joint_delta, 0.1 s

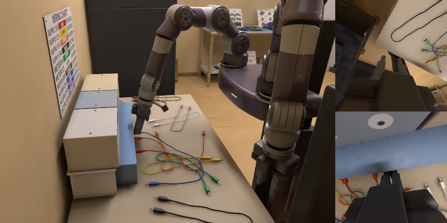R joints -17 47 28 84 -38 7 53, 507 -72 852, 26 0 -96, 0 -100 0, 11. L joints 61 20 33 105 -1 34 -37, 200 445 956, -10 -18 -98, 41 -90 12, 32. Torso joints 773. Base. Camera 551 933 1415, -15 -89 -43, -99 16 1

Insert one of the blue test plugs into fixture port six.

R499485529483480497521519 B500500500
